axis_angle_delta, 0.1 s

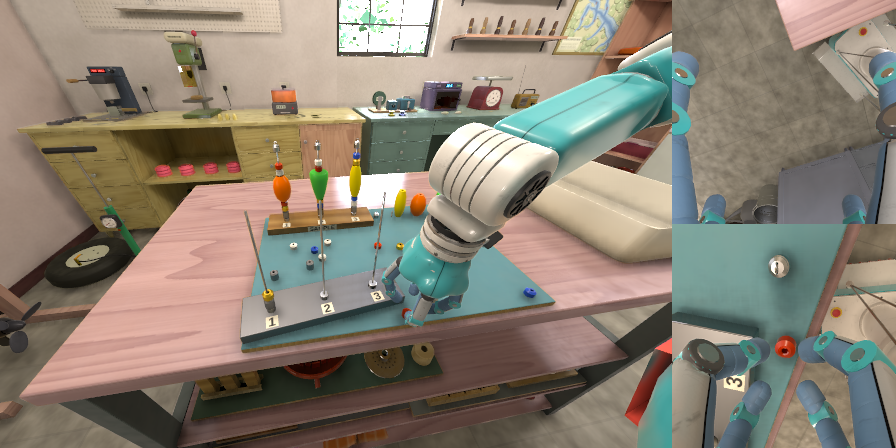R 271 -255 56, 14 -1 -99, -60 79 -10, 30, tips 0 -21 124, 22 0 123, 0 22 123, -22 0 123. L 476 258 403, 0 0 -100, 0 -100 0, 126, tips 0 73 123, 73 0 123, 0 -73 123, -73 0 123. Base. Head -32 34. Camera 151 -46 341, 70 -43 -57, -52 -85 0

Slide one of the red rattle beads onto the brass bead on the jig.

right position: -0.1 -0.1 -0.7; gripper: 3.0; thumb: 0.0 0.0 0.0; index: 0.0 0.0 0.0; middle: 0.0 0.0 0.0; ring: 0.1 0.0 0.0
left position: 0.0 0.0 0.0
base: 0.0 0.0 0.0
head: 0.1 0.0
